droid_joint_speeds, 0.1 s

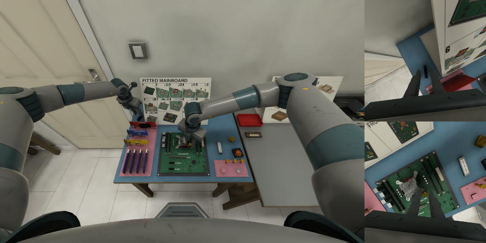R joints 80 21 -109 113 -108 73 -49, 479 -44 72, 0 0 -100, -58 -81 0, 25. L joints 78 41 -102 80 -102 57 -156, 717 294 56, 20 -7 -98, -35 -94 0, 29. Torso joints 804. Base. Head 0 52. Camera 132 1 721, 61 0 -79, 0 -100 0

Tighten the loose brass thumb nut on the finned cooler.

[0.15, -0.06, -0.19, -0.01, 0.06, -0.18, -2.07, 0.81, 0.00, 0.00, 0.00, 0.00, 0.00, 0.00, 0.00, 0.77, 0.000, 0.000, 0.000, 0.00, 0.00, 0.00]
